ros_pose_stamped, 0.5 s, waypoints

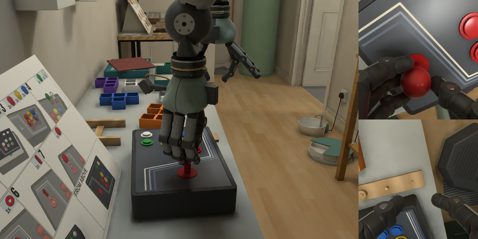R 475 -42 164, -1 1 -100, -95 -32 1, 29, tips 0 -24 145, 23 103 129, 0 23 146, -23 102 130. L 413 260 103, 0 0 -100, -4 -100 0, 29, tips 0 21 144, 23 -14 145, 0 -25 147, -23 -15 145. Base. Camera 172 779 404, 41 -83 -38, -90 -44 -1
right_pose: {position: {x: 0.4747, y: -0.0416, z: 0.1642}, orientation: {x: -0.811, y: 0.584, z: 0.005, w: 0.000}}
right_gripper: {position: 0.0291}
right_thumb: {thumb_x: 0.0000, thumb_y: -0.0241, thumb_z: 0.1447}
right_index: {index_x: 0.0230, index_y: 0.1031, index_z: 0.1286}
right_middle: {middle_x: 0.0000, middle_y: 0.0227, middle_z: 0.1460}
right_ring: {ring_x: -0.0230, ring_y: 0.1020, ring_z: 0.1297}
left_pose: {position: {x: 0.4126, y: 0.2597, z: 0.1034}, orientation: {x: 1.000, y: -0.018, z: -0.002, w: 0.001}}
left_gripper: {position: 0.0288}
left_thumb: {thumb_x: 0.0000, thumb_y: 0.0214, thumb_z: 0.1444}
left_index: {index_x: 0.0230, index_y: -0.0143, index_z: 0.1450}
left_middle: {middle_x: 0.0000, middle_y: -0.0251, middle_z: 0.1474}
left_ring: {ring_x: -0.0230, ring_y: -0.0147, ring_z: 0.1449}
base: {forward: 0.0000, left: 0.0000, turn_left: 0.000}

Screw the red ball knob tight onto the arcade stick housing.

right_pose: {position: {x: 0.4744, y: -0.0420, z: 0.1644}, orientation: {x: -0.811, y: 0.584, z: 0.005, w: 0.000}}
right_gripper: {position: 0.0294}
right_thumb: {thumb_x: 0.0000, thumb_y: -0.0243, thumb_z: 0.1446}
right_index: {index_x: 0.0230, index_y: 0.1031, index_z: 0.1283}
right_middle: {middle_x: 0.0000, middle_y: 0.0228, middle_z: 0.1460}
right_ring: {ring_x: -0.0230, ring_y: 0.1014, ring_z: 0.1298}
left_pose: {position: {x: 0.4102, y: 0.2606, z: 0.1034}, orientation: {x: 0.873, y: -0.488, z: -0.003, w: -0.001}}
left_gripper: {position: 0.0140}
left_thumb: {thumb_x: 0.0000, thumb_y: 0.0125, thumb_z: 0.1414}
left_index: {index_x: 0.0230, index_y: -0.0140, index_z: 0.1449}
left_middle: {middle_x: 0.0000, middle_y: -0.0138, middle_z: 0.1444}
left_ring: {ring_x: -0.0230, ring_y: -0.0153, ring_z: 0.1449}
base: {forward: 0.0000, left: 0.0000, turn_left: -0.001}
